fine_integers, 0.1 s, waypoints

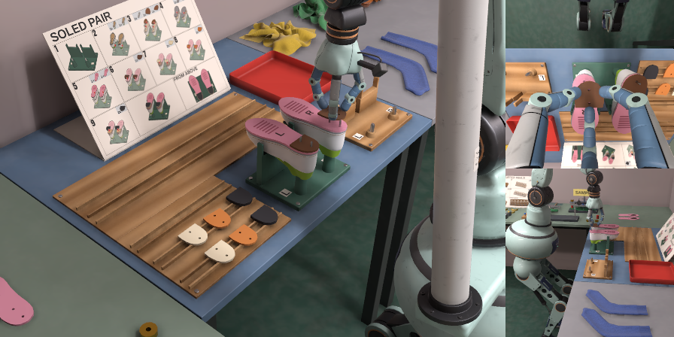R 292 -71 172, 0 1 -100, 49 87 1, 32, tips 0 -23 146, 22 12 147, -21 12 147. Base. Camera -301 861 849, 52 -60 -61, -75 -66 1
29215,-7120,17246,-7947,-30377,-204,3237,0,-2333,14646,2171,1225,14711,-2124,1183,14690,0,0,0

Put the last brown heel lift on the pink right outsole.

29328,-7951,16646,-8012,-30452,21,1764,0,-1801,14493,1258,752,14368,-1237,776,14358,43,31,-2
